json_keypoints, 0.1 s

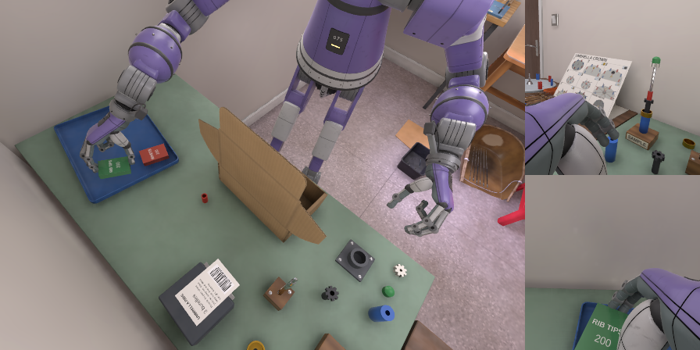R 564 -385 74, 29 21 -93, 74 -67 8, 70, tips 15 4 125, 24 89 125, 7 90 125, -10 42 56. L 380 320 174, 58 -41 -71, -74 -63 -24, 54, tips 15 -12 124, 24 -81 125, 7 -81 126, -10 -40 66. Base. Camera 754 92 686, -51 -16 -85, -46 88 11
{"right": {"points": [529.0, -410.3, 186.0, 530.6, -355.0, 70.3, 597.1, -415.7, 77.5], "thumb": [14.9, 4.1, 124.5], "index": [23.6, 89.4, 125.3], "middle": [6.6, 89.7, 125.3], "ring": [-10.0, 42.3, 56.3]}, "left": {"points": [310.2, 369.2, 258.4, 352.3, 296.9, 164.7, 406.9, 343.6, 182.5], "thumb": [14.9, -12.4, 124.1], "index": [24.3, -81.2, 125.2], "middle": [6.6, -81.4, 125.6], "ring": [-9.8, -40.0, 65.6]}, "base": [0.0, 0.0, 0.000]}

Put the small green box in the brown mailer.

{"right": {"points": [470.6, -375.4, 201.3, 490.0, -332.6, 84.6, 545.2, -381.7, 100.2], "thumb": [15.3, 13.6, 124.6], "index": [23.3, 84.3, 125.5], "middle": [6.5, 85.3, 125.1], "ring": [-10.0, 42.3, 56.2]}, "left": {"points": [309.7, 369.1, 258.6, 351.9, 296.9, 164.9, 406.4, 343.5, 182.7], "thumb": [14.7, -12.5, 124.1], "middle": [6.6, -82.0, 125.6], "ring": [-9.8, -40.2, 65.3]}, "base": [-0.1, 0.0, 0.000]}
